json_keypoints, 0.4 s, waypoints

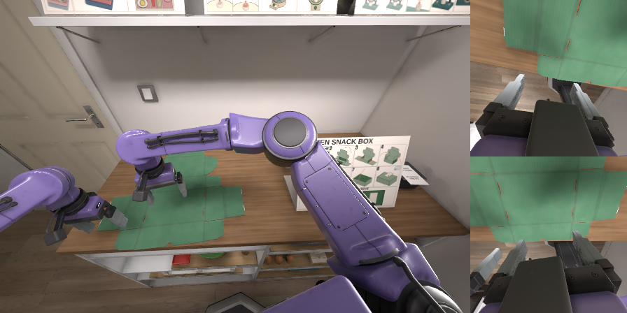R 474 95 168, -1 -3 -100, -6 -100 3, 94. L 458 293 120, -2 -9 -100, -20 -98 9, 94. Base. Head -18 43. Camera 129 -25 613, 70 -23 -68, -31 -95 0
{"right": {"points": [474.8, 98.6, 288.2, 476.9, 151.4, 166.3, 470.4, 37.7, 170.2]}, "left": {"points": [460.6, 303.0, 239.6, 446.9, 237.2, 125.0, 470.1, 348.4, 115.0]}, "base": [0.0, 0.0, 0.000], "head": [-0.316, 0.749]}

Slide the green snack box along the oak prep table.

{"right": {"points": [511.8, 87.8, 238.3, 522.8, 139.5, 116.4, 500.1, 27.9, 120.3]}, "left": {"points": [460.6, 302.9, 239.9, 446.7, 237.1, 125.3, 469.9, 348.2, 115.4]}, "base": [0.1, 0.0, 0.000]}
